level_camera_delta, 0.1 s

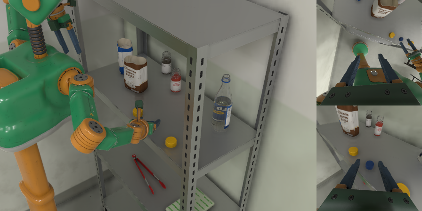R -38 833 1018, 20 48 85, 97 0 -22, 56. L -330 625 1189, 24 97 -5, 84 -24 -49, 56. Camera 1908, 0 60 80, 100 1 0

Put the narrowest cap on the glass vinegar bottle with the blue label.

R504517511500500500500 L501500500
